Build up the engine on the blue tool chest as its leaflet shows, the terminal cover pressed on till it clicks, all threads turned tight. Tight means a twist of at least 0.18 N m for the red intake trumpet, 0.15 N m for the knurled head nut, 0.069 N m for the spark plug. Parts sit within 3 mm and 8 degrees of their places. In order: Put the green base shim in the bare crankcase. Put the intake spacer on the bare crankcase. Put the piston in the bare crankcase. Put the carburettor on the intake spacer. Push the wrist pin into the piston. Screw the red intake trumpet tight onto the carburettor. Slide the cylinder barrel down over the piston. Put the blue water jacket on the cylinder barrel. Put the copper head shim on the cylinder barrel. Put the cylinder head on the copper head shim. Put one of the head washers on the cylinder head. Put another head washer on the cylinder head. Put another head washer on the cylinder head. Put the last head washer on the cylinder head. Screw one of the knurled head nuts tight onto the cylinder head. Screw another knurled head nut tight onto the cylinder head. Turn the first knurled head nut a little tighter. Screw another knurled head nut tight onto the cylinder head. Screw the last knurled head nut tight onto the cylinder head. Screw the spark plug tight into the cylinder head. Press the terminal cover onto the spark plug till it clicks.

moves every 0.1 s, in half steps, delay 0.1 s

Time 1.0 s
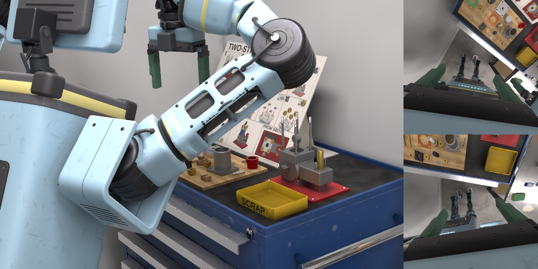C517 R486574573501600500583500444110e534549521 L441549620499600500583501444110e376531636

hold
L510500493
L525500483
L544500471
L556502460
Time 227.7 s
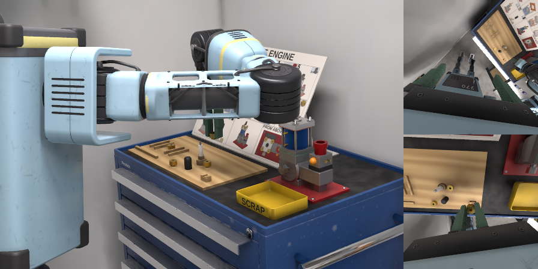C517 R506610611500600501575501434018e532571541 L426524648499600500592501462110e357495627

R589446473
R589446473
R591450472
R593458471
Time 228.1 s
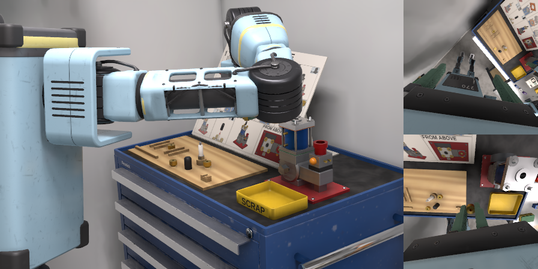C517 R525598605499600501575501434018e531567532 L425524648499600500592501462110e357495627

R595464470
R596472469
R595480470
R577486474
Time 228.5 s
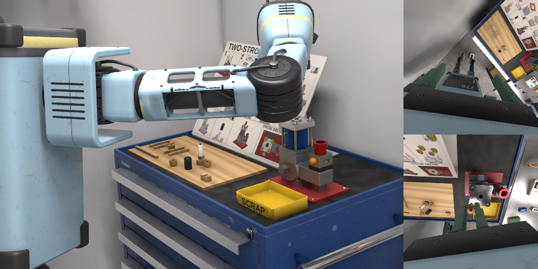C517 R546591598499600501575501434018e531566529 L425524648499600500592501462110e357495627

R556492483
R538504490
R521514494
R510522497
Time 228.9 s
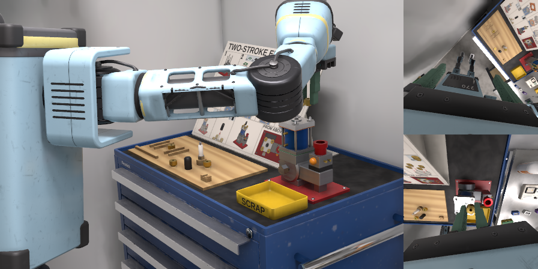C517 R557591595499600500575501434018e531566529 L425524648499600500592501462110e357495627

R504522500502500499500
R500514500
hold
hold
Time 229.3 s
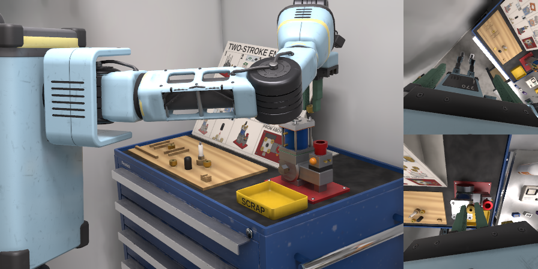C517 R558594594500600501575501434018e530566527 L426524648499600500592501462110e357495627

R500500500
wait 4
R500502500
R498506501
R498508501498500501500
R498508501
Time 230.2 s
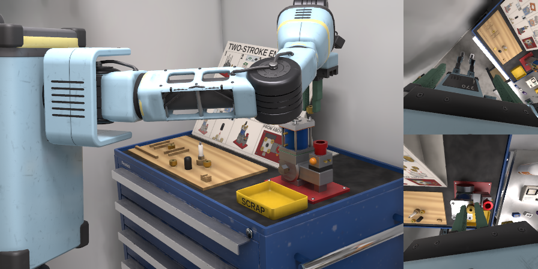C517 R558595594500600501575501434018e530566527 L425524648499600500592501462110e357495627

R498508501
R500508500
R500508500
R500506500
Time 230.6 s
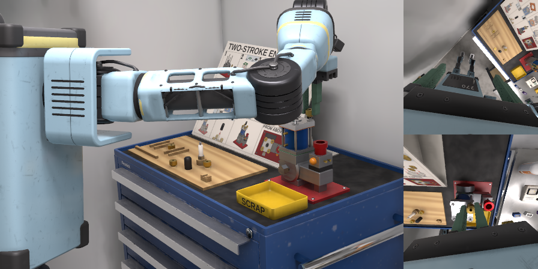C517 R557597595499600500575501434018e530566527 L425524648499600500592501462110e357495627

R500506500
R500506500
hold
hold
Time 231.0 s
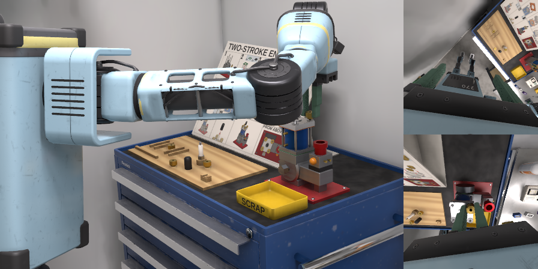C517 R558598595500600500575501434018e530567527 L425524648499600500592501462110e357495626

R500504500500546500500
R500504500500592500500
R500504500498610501500
R500504500498612501500
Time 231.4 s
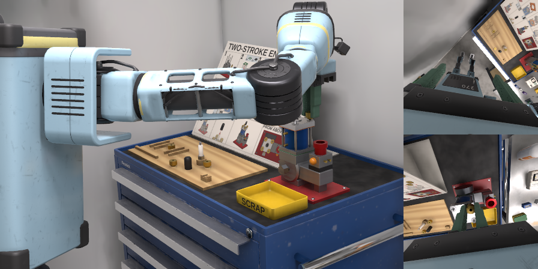C517 R558598594500600500549500413018e530567527 L425524648499600500592501462110e357495627

R500504500500612500500e500494496
R500504500500612500500
R500504500500612500500
R498504501498614501500
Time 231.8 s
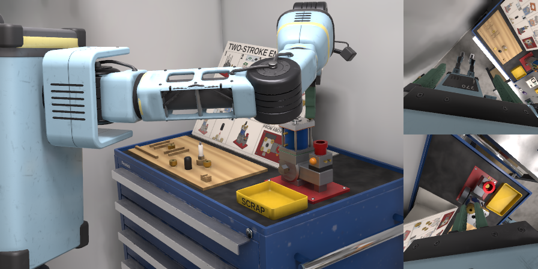C517 R558598594500600500469500405018e530566526 L425524648499600500592501462110e357495627

R499504503498612501500
R499504503500612500500
R501504502500612500500
R501504502500612500500
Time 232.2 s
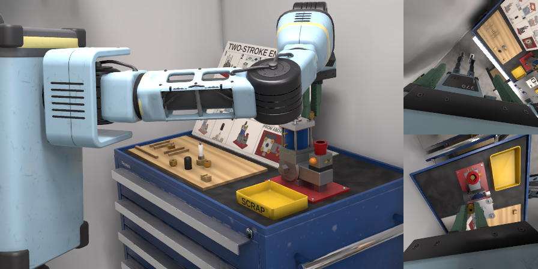C517 R557598594500600500408500460018e530566526 L425524647499600500592501462110e357495627

R501504502500614500500
R501504502500614500500
R501504502500612500500
R501504502500612500500
